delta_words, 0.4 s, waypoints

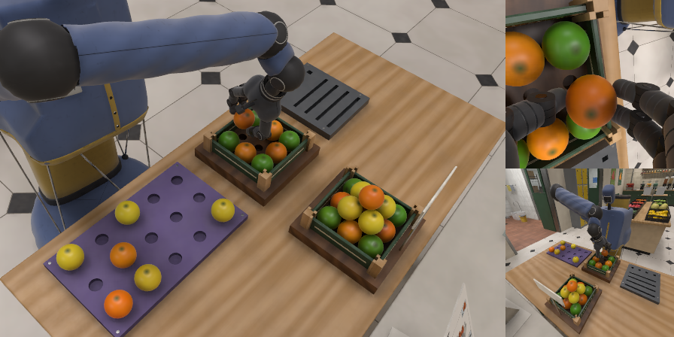R 51 849 862, -27 89 37, -50 -46 73, 45, tips 0 -34 176, 15 33 178, -15 32 177. Base. Camera 945, 6 77 63, 100 -8 0

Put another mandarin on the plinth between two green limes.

R right 1 down 14 away 2 tipaway 1 close 15t500511497i500490498m500491498 B500500500
